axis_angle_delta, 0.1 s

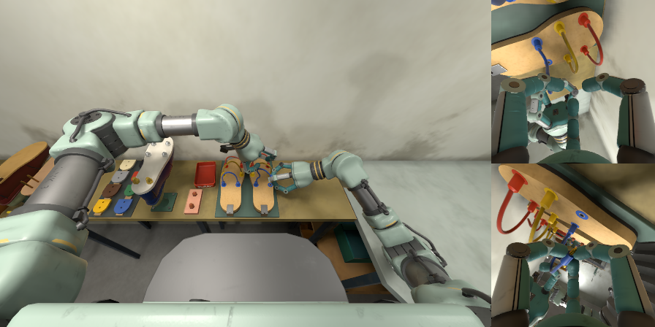R 454 -93 86, 15 83 -54, -99 14 -7, 10, tips 0 -17 132, 7 5 132, -11 7 131. L 501 -61 143, 25 -48 -84, 94 32 9, 29, tips 0 23 132, 20 -11 133, -20 -11 133. Base. Head 0 49. Camera 104 -1 582, 66 0 -75, 0 -100 0

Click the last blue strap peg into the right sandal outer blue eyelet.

right position: -1.0 -1.2 -1.6; rotation: -0.94 -0.22 -0.25 2.1; gripper: 0.0; thumb: 0.0 0.6 -0.3; index: -0.3 -0.5 -0.3; middle: 0.3 -0.3 -0.2
left position: 0.0 0.0 0.0; gripper: 3.0; thumb: 0.0 0.1 0.0; index: 0.1 -0.1 0.0; middle: 0.0 0.0 0.0
base: 0.0 0.0 0.0
